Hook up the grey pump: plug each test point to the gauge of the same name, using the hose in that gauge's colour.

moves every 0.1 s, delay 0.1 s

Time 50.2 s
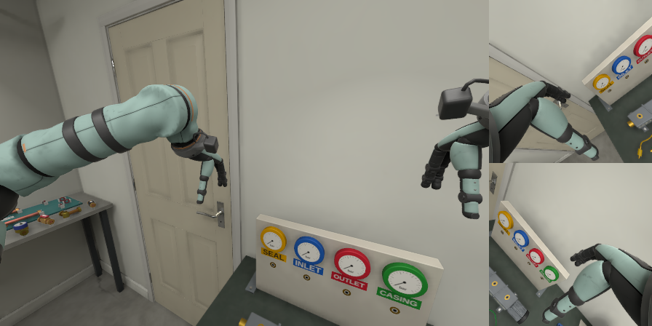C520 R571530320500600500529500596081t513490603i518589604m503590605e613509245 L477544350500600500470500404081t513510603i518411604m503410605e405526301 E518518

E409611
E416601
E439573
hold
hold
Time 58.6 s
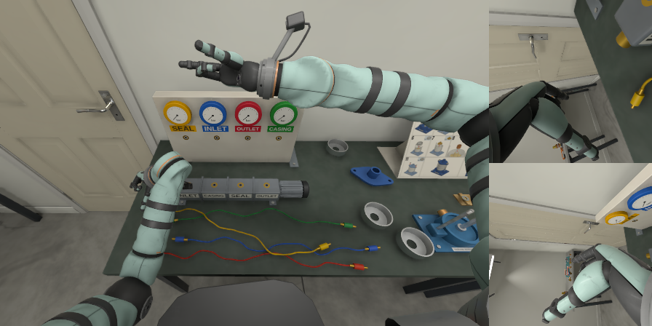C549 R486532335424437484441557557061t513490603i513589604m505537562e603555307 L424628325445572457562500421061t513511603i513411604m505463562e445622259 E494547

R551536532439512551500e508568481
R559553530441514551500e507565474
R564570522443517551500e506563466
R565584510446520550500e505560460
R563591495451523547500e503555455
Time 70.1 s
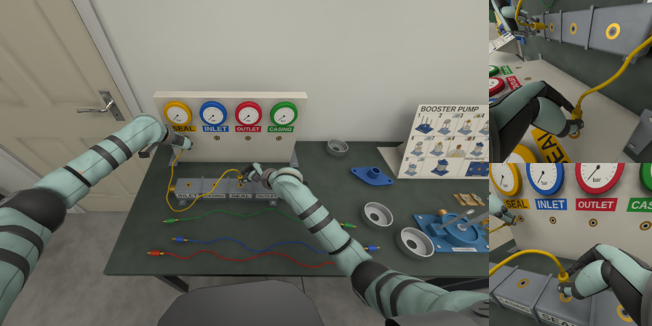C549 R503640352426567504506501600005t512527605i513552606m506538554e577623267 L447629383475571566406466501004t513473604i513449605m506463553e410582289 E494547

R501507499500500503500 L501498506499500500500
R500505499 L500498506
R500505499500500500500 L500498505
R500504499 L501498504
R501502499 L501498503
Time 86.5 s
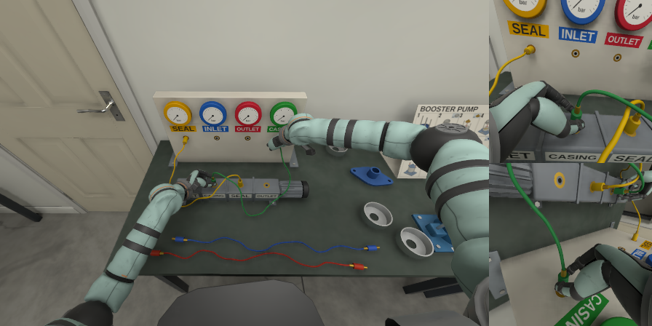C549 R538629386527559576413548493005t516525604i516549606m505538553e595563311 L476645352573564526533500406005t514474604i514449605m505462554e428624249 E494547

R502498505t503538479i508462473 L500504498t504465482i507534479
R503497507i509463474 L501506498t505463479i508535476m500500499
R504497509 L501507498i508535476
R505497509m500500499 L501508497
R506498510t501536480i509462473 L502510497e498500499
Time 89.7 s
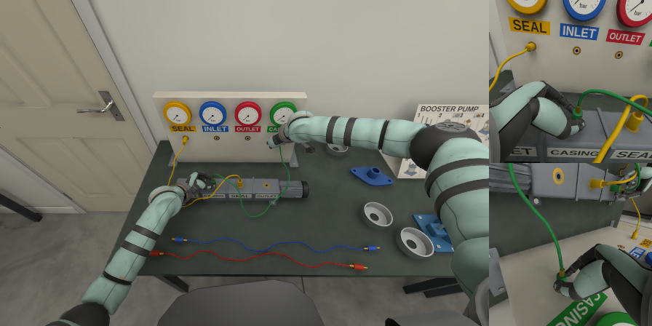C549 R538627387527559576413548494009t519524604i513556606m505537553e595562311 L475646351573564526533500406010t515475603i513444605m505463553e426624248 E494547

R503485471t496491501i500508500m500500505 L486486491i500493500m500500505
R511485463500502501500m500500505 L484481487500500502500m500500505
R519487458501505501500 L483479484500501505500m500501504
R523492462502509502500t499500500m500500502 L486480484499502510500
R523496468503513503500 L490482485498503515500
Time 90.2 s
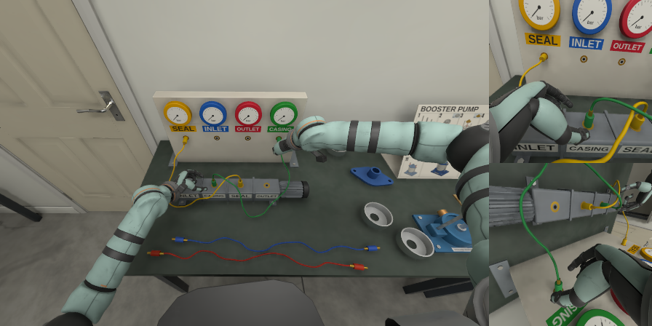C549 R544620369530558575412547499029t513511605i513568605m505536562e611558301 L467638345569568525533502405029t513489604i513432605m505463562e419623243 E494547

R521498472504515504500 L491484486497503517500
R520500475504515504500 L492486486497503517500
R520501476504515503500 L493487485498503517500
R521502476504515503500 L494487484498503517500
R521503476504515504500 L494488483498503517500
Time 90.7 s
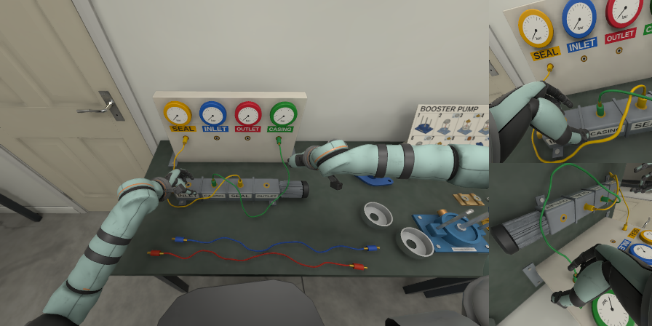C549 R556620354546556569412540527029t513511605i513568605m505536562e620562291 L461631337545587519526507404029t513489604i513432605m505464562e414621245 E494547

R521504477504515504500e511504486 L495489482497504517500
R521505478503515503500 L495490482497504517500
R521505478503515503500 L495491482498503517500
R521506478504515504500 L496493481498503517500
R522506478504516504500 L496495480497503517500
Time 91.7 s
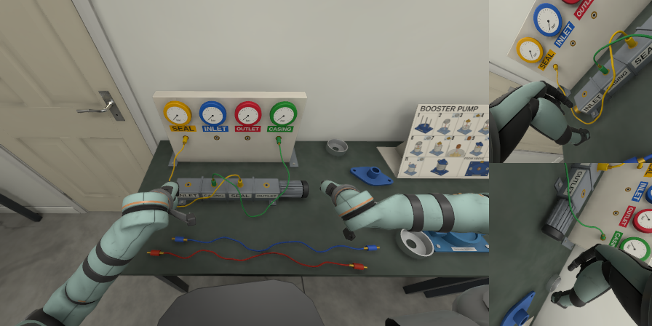C549 R581628330571557542438520576029t513511605i513568605m505536562e630568275 L455626317483598509508511401029t513489604i513432605m505464562e414621247 E494547

R520510479504515503500 L499512484497503517500e503502495
R520510479504515504500 L499514486497503517500
R520511479504515504500 L499516488498503517500
R519512480504515503500 L500518490498503517500
R519513480504515503500 L500519491498503517500
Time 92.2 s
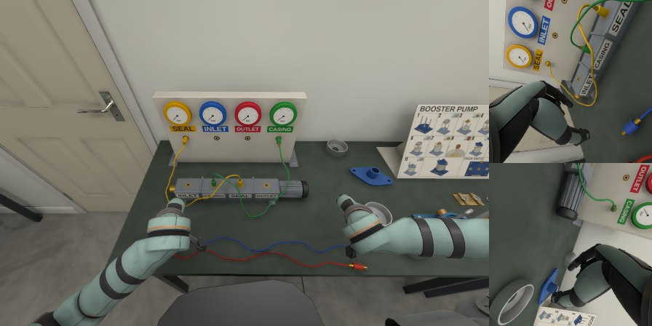C549 R593635319576560526461510592029t513511605i513568605m505536562e632573267 L453634309452587507499507400029t513489604i513432605m505464562e416622245 E494547

R518514479504515503500 L500520493498503516500
R517515479503515503500 L500521495497503516500e503500505
R518519477503514504500 L500523495497503516500e503500507
R518523474503513503500 L500525496498502514500e504500505
R513522477502508502500 L500522498499501508500e503500504
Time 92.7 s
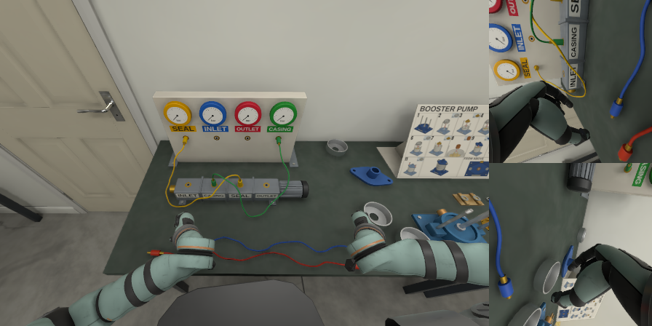C549 R603645307577564508488502599029t513511605i513568605m505536562e633579258 L453646306427568507492501400029t513489604i513432605m505464562e417622247 E494547

R507518482501503501500 L500517498
R503511488 L499510498500500500500
R500505494 L499504499
hold
R499499499 L499500500
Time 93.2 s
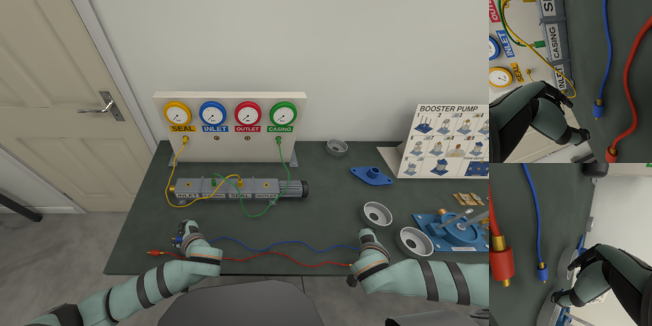C549 R607653300576565505493500600029t513511605i513568605m505536562e633581255 L453653306424564507492500400029t513489604i513432605m505464562e418622248 E494547

hold
hold
R499502499t500503500i500497500e498502504 L500502499t499497500i500503500
R499507500500500499500t500505500i500495500 L500507499500501500500t499495500i500505500
R498511501t500505500i500495500 L499511500t500495500
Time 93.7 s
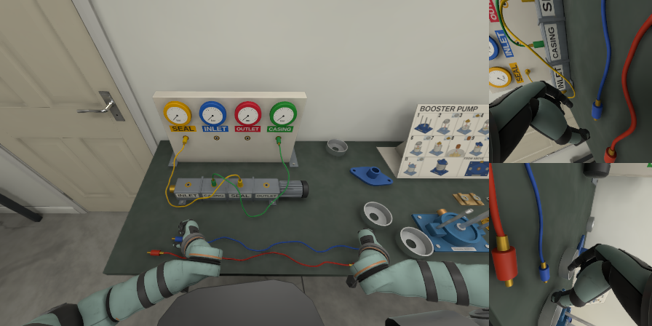C549 R607654300576564505493500600027t513512605i513566605m505536562e632582256 L453655306424565507492500400027t513488604i513434605m505464562e417622248 E494547

R498513500t500505500i500495500 L499514500t500495500i500505500
R499513499t500505500i500495500 L499514499500500500500t500496500i500504500
R499512499t500505500i500495500 L499512499t500496500i500504500
R499508499t500505500i500495500 L500509500t500496500i500504500
R500504499t500505500i500494500 L500505499t500496500i500504500
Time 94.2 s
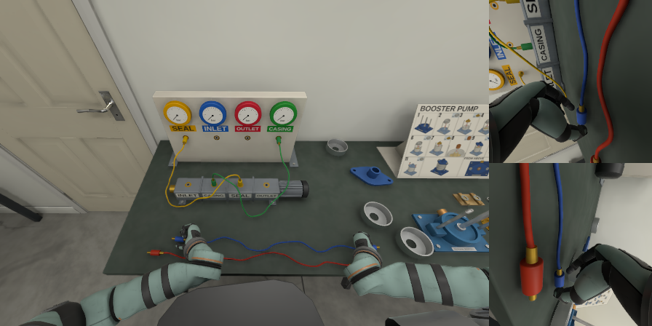C549 R606662300577564505493500600016t513519605i513559605m505536562e630587256 L453662306424564507491500400017t513482604i513440605m505464562e418622249 E494547

R499501499t500505500i500494500 L499502499t500496500i500504500
Rt499505500i500494500 L499500499t500496500i500504500
Rt499505500i500494500 Lt500496500i500504500
Rt500506500i501494500 Lt500496500i500504500
Rt501503499i501496499 Lt500496500i500504500
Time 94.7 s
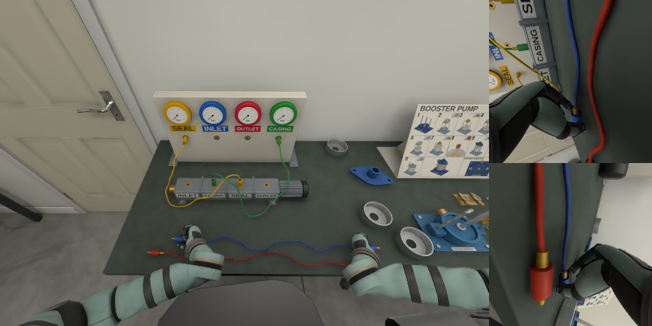C549 R606663300577564505493500600006t512525605i513552606m505536562e630588256 L453663306424564507491500400009t513476605i513446605m505464562e418622248 E494547

Rt501508497i501492497m500500499 Lt500496500i500505500
Rt501513495i502487495m500500497 Lt500499500i500501500
Rt501515495i502487495 Lt500495498i501505498
Ri502486495m500500497 Lt501489496i502510496m500500498
Rm500500497 Lt501486495i502513495m500500497
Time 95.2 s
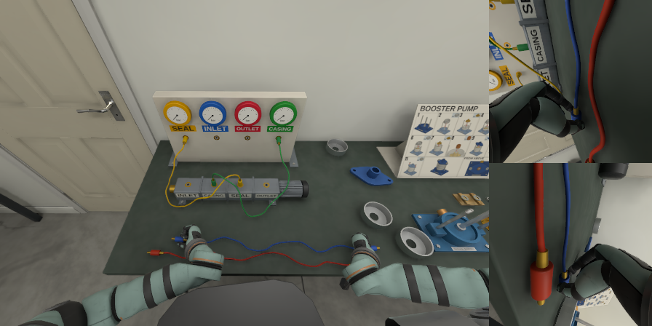C549 R606663300577564505493500600004t513526604i513550605m505537560e630587256 L453663306424564507491500400005t513474604i513448605m505464562e418622248 E494547

Lt501487496i502512496
R499495500m500500497 L499497499m500500497
R498491500 L499495499m500500497e499498503
R494482502 L500491500
R488472505m500500498e502494503 L500486501
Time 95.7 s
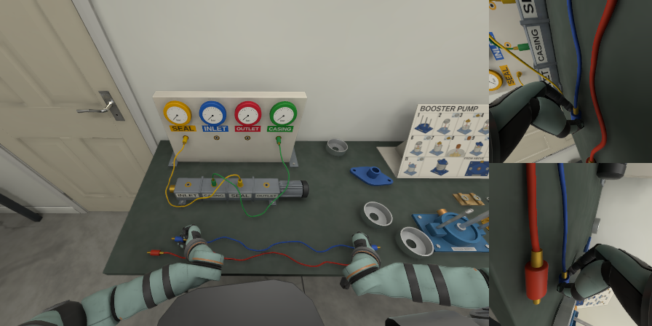C549 R606661300576564505493500600005t513526604i513550605m505537556e631586256 L453662306424564507491500400004t513473604i514449605m505464557e417621249 E494547

R477467509e498501506 L499481502m500500497
R466466513500498499500e492512508 L498478503500499498500
R460468516499493498500t502514496m500501498e487517512 L498476505501498493500
R457472518499489497500e484519517 L498476507501498489500m500499498
R456477518498487497500e482518522 L497477508502498487500
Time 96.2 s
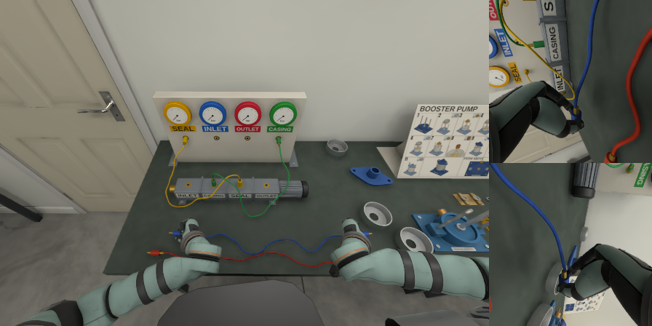C549 R592646306577563508488501599005t512526604i513550605m505537554e628590260 L453653308427568506492501400004t513473604i514449605m505463554e416621249 E494547

R456480519497485497500e480515525 L497477510503497485500
R454481519498484497500e478512528 L498478511502496484500
R454483519498484497500e475509530 L497479512502496484500
R455485520497485497500e474506532 L497480514502497484500
R455485520497485497500e473502533 L497481514502497484500
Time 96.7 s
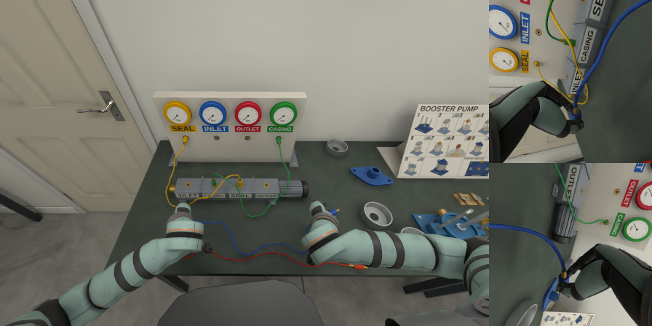C549 R565634319575559529459508591005t513526605i513550605m506538553e613599277 L453641315452588505500506400005t513473604i514449605m505462553e412618250 E494547

R454486520498484497500e473498534 L497483515503497484500
R455487521498484497500e473493534 L497484516503496484500
R455489521497484497500e472489534 L497484517502496484500
R455489521497484498500e472484533 L498485518502497484500
R455490522497484498500e473481531 L497487518503497484500
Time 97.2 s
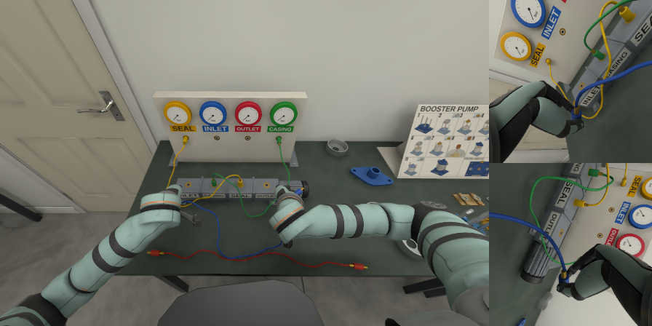C549 R539628331568556547435516574005t513526605i513550605m506538553e597595296 L452633324481598506509508401005t513473604i514449605m505462553e409615253 E494547

R456491523497484498500e472479529 L497488518503497484500
R456493523497484497500e473478526 L497490519502497484500
R456493524497484497500e472477524 L498491520502496484500
R457494526497484498500e473476521 L498493521503496484500
R458495526497484498500 L498495521503497484500
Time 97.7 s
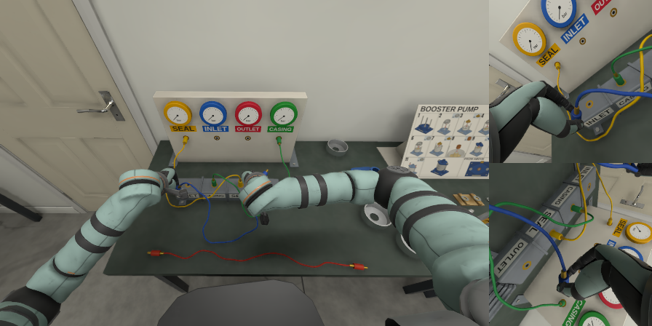C549 R514624345555555562418525551005t513526605i513550605m506538553e580583309 L452628335511599510518508402005t513473604i514449605m505462553e406612255 E494547

R458495527497484498500 L497498520503497484500
R458497528497484498500 L497501520502497484500
R460499529497484498500 L498505520502496484500
R462500532497484498500 L499509518503496484500
R465504534497484498500 L499514514503497484500
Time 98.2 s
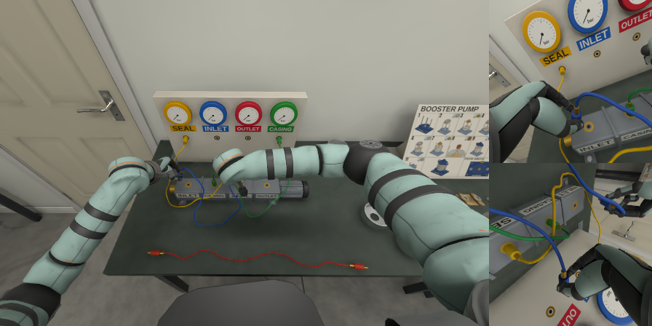C549 R490623361538556573408533523005t513526605i513550605m506538553e564574315 L451629348539591515527505404005t513473604i514449605m505462553e407613255 E494547

R469507535497485498500 L498517509503497484500
R478508531497487499500 L499515505502497487500
R489507525498490500500 L500512501501498491500t503488496
R497505516499494500500 L501507500501498494500
R501503508500497500500 L501503499501499497500
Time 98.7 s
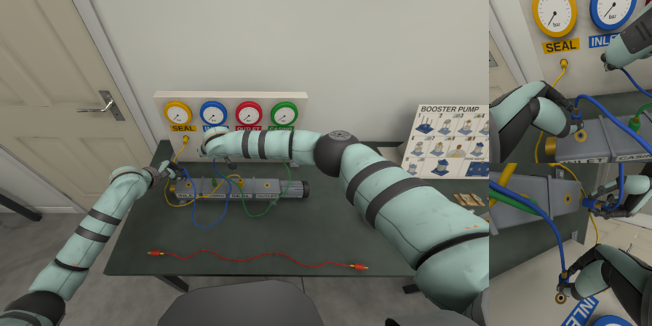C549 R477627377524559577407537501005t513526605i513550605m506538553e552571315 L451636352558579520531501405005t513473604i514449605m505462553e409615251 E494547

hold
hold
R502499499500500501500
hold
hold
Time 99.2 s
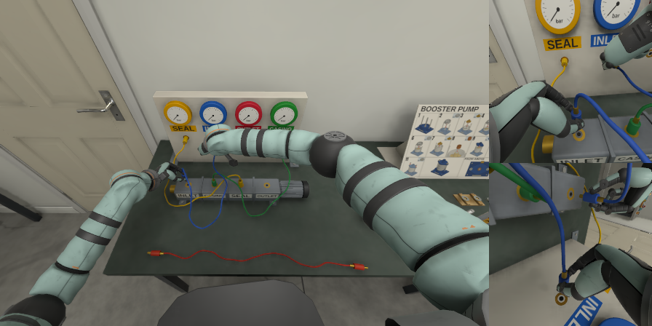C549 R477628379521559578407537498005t513526605i513550605m506538553e550571315 L451638352560577521532501405005t514473604i514449605m505462553e409616250 E494547

hold
hold
R502498499 L502498499
R503499499 L503498499
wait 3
R501497501 L501500499
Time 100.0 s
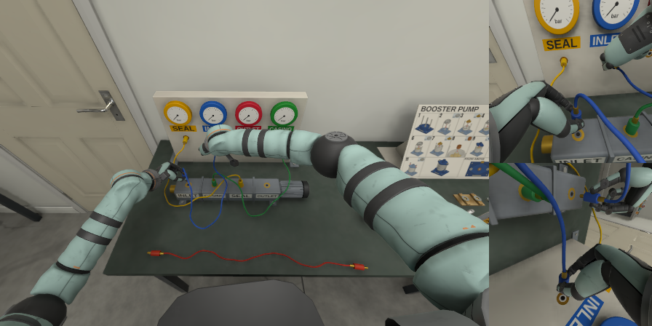C549 R477629379521559578407536498005t513526605i513550605m506538553e551571315 L452637352560577521532501405005t514473604i514449605m505462553e409616250 E494547

R501497503 L501503499
R502497504 L501505499
R502498505 L502505498500500501500
R501498505501500500500 L502506498
R501498505 L502506499
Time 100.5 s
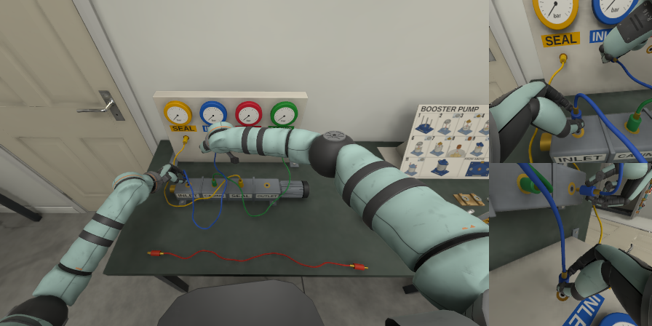C549 R477628382522559578407537498005t513526605i513550605m506538553e549571314 L452641352560577521532501405005t514473604i514449605m505462553e410617250 E494547

R501498505 L501505499
R501498505 L501505499
R502498504 L501505499
R501498503 L501504499
R501498502
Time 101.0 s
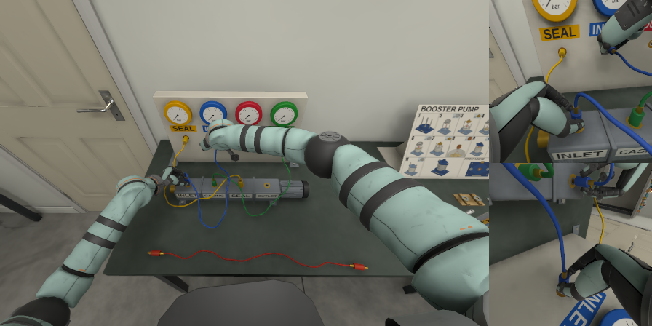C549 R477628385522559578407537498005t513526605i513550605m506538553e547571314 L452644352560577521532501405005t514473604i514449605m505462553e411617250 E494547

hold
hold
hold
R503498503t502524490i504477489m500500501 L501502499t501479492i503521491
R504498506t504535481i507467479 L502505499t503467483i506532481m500500501
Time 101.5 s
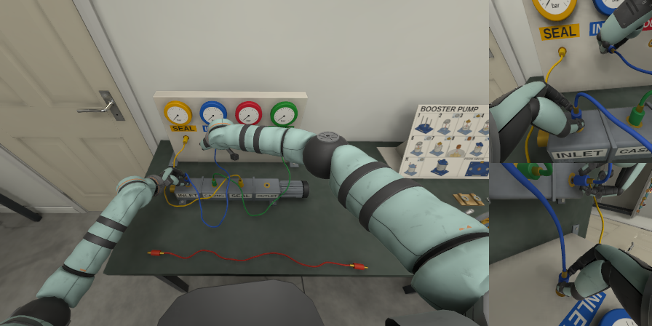C549 R477628386521559578407537498005t514527605i513550605m506538553e546571314 L452645352560577522532501405004t515473604i514449605m505462553e411617250 E494547

R505498507t504538478i508464476 L502506498t504464480i507534478
R505498508 L501507498t505464479i506535477m500499500
R505498509t505537479m500500499 L501509498m500500499
R506499511 L502510498i507534478
R507499512 L503512498t504465480i507535478
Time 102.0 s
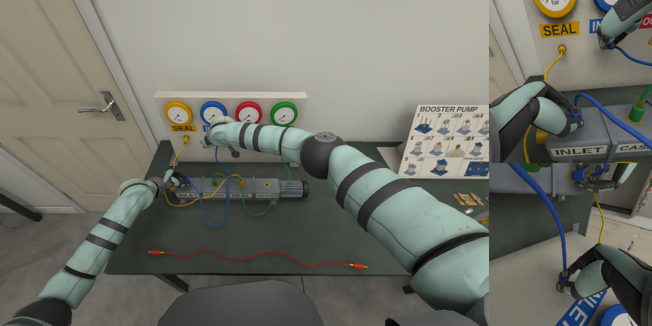C549 R478628389521559578407536498003t514528604i514550605m506538553e545571315 L452646353560577522532502405003t515471603i514449605m505462553e411618251 E494547

R508499514 L503512498
R507499512 L502511498
R507499511 L502512498
R507501511
hold
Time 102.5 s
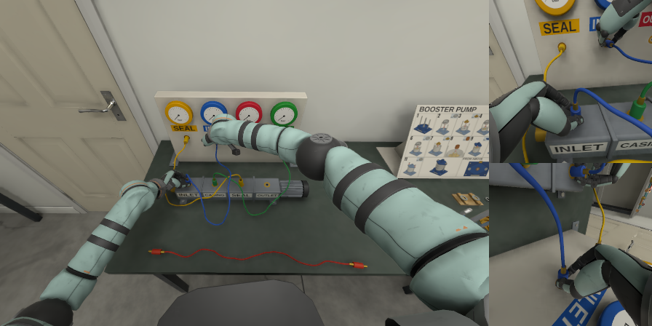C549 R478628392521559578407536497002t518530604i513551605m506538553e542571315 L452648353560576523532503405001t517468603i514446605m505462553e412618251 E494547

hold
R505501506 L502506501
R504501503 L502502502
R503501500 L502499502
R502501498e502497501 L501497502
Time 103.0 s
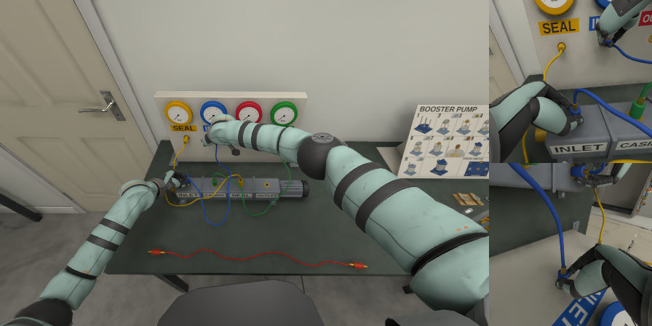C549 R478628390521559578407537498002t517530604i513551605m506538553e544571314 L452647352560577522532502405002t515469603i513447605m505462553e412618250 E494547

R502501497 L501496502
R501500496 L501495501
hold
hold
R502500497t502528486i506470484 Lt503473487i506528486
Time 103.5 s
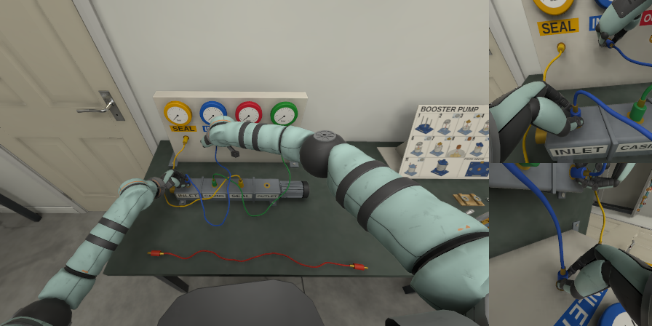C549 R478628388522558578407537498002t516530604i513551605m506538553e545570314 L452647351560578521532501405002t515470604i513448605m505463553e411618249 E494547

R502500498t501510497i502489497 L501497500t501490497i502511497
R501499497t500499500i500501500 L500496500t500501500i500499500
R501499496t500499500 L500496499t500501500i500499500
R501498496t500499499i500501499 L500496499t500501499i500499499
R501497495t500499499i500502499 L499496498t500501499i500498499
R500494491t500495500i500505500m500500501 L498495498t500506500i500495500m500500501
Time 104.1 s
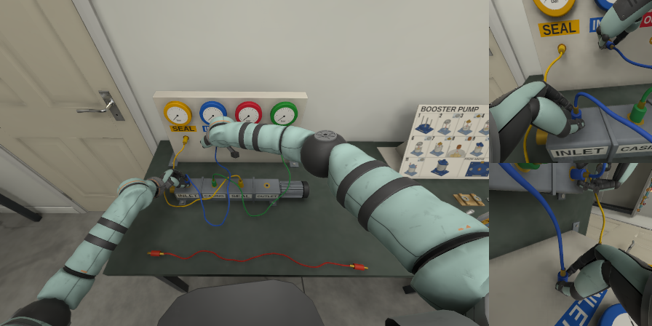C549 R477628387522558578407537498007t516527604i513554605m506538553e545570314 L451646351560577521532501405007t514473604i513445605m505462553e411618249 E494547

R501491486t498489500i500511500m500500502 L496493497t499514500i500489500m500501505
R507487478t498485501i500513500m500498506 L494489495t499515501i500487501
R513485470t498488501i500509500m500499507 L492486493i500492500m500500505
R523486464t498493500m500499506 L490482491m500500505
R531488461500502500500m500500504 L489480488500500502500m500500505
